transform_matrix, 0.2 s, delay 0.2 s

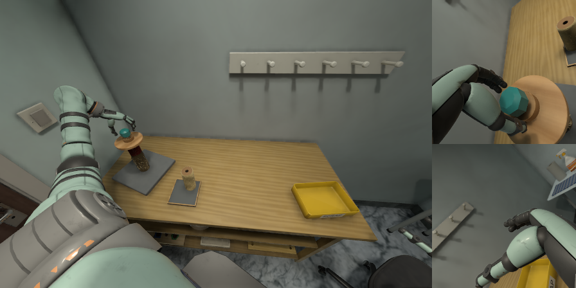R 429 -271 309, 68 72 11, 73 -68 -4, 81, tips 13 -10 103, 18 89 104, 3 90 105. L 295 694 288, 0 1 -100, -90 44 0, 61, tips 12 -2 104, 18 -75 105, 3 -75 105. Base. Head 33 40. Camera 83 48 676, 61 42 -67, 54 -84 -2
right matrix: -0.047 0.729 0.683 0.429 -0.110 -0.683 0.722 -0.271 0.993 -0.041 0.113 0.309; gripper: 0.081; thumb: 0.013 -0.010 0.103; index: 0.018 0.089 0.104; middle: 0.003 0.090 0.105
left matrix: -0.436 -0.900 0.001 0.295 -0.900 0.436 0.011 0.694 -0.010 0.003 -1.000 0.288; gripper: 0.061; thumb: 0.012 -0.002 0.104; index: 0.018 -0.075 0.105; middle: 0.003 -0.075 0.105
base: 0.000 0.000 0.000
head: 0.576 0.699

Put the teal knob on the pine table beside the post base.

right matrix: -0.047 0.729 0.683 0.429 -0.110 -0.683 0.722 -0.271 0.993 -0.042 0.113 0.309
left matrix: -0.438 -0.899 -0.001 0.290 -0.899 0.438 0.005 0.690 -0.004 0.002 -1.000 0.288; gripper: 0.060; thumb: 0.013 -0.003 0.104
head: 0.575 0.699
